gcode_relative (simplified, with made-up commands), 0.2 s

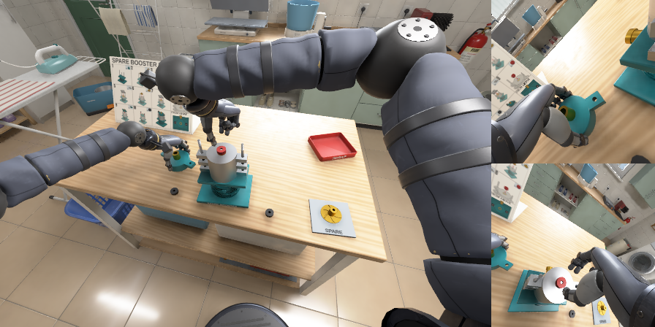R 540 18 254, 0 0 -100, 84 -55 0, 37, tips 15 21 124, 24 73 125, 6 73 125, -10 40 66, -21 39 60. L 665 192 48, -1 0 -100, -83 55 0, 81, tips 15 0 124, 22 -96 126, 4 -97 125, -13 -92 122, -27 -92 108. Base. Head -6 48. Camera 130 -8 587, 67 -7 -74, -11 -99 0

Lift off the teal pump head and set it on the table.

T1 G91 G1 X0.7 Y0.2 Z-12.4 A0.0 B0.0 C0.0 S37.3
T2 G91 G1 X-0.4 Y0.4 Z-14.6 A0.0 B0.0 C0.0 S66.4
